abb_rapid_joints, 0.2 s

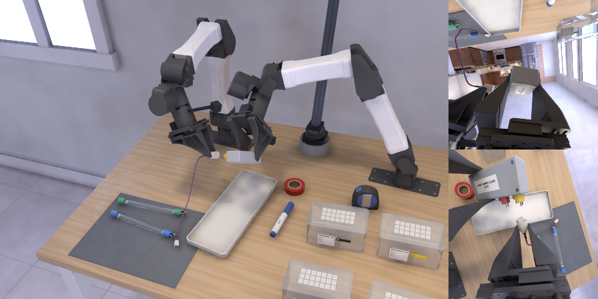R joints 3 -5 102 66 63 98, 372 -171 201, 25 46 -85, 97 -8 24, 18. L joints 73 27 75 51 155 40, 326 -75 178, 92 9 -38, 5 94 33, 44. Camera 1206 380 947, -69 -42 -60, -46 88 -8
T_ROB_R: MoveAbsJ [2.5,-4.7,101.6,65.5,63.5,97.9], vmax, fine, tool0;
T_ROB_R: g_MoveTo 17.8;
T_ROB_L: MoveAbsJ [72.7,26.7,75.3,51.5,155.0,40.1], vmax, fine, tool0;
T_ROB_L: g_MoveTo 43.5;

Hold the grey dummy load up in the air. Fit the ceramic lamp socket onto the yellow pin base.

T_ROB_R: g_MoveTo 7.7;
T_ROB_L: g_MoveTo 33.5;
